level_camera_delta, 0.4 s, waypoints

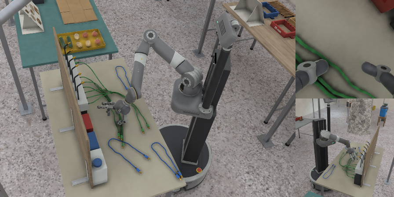R -94 1625 1296, -48 87 -9, -77 -37 52, 59, tips 0 -41 166, 30 125 157, 0 41 169, -30 125 157. Base. Camera 2454, 7 73 68, 100 -9 0

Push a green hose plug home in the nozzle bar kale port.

R534504511500500500503t500497502i500500500m500500500r500499500 B500500500
